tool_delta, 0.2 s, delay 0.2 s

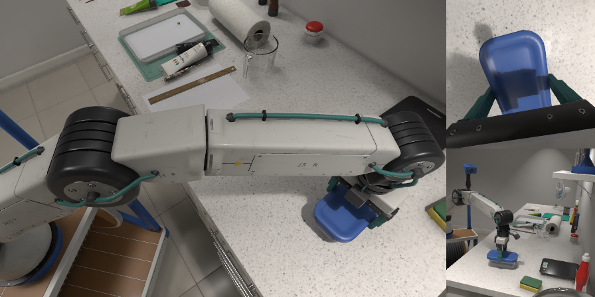R 243 564 219, 0 100 0, 61 0 -79, 97. Camera 626, -5 83 55, 100 7 0

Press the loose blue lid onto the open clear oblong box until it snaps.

R500500501500500500513
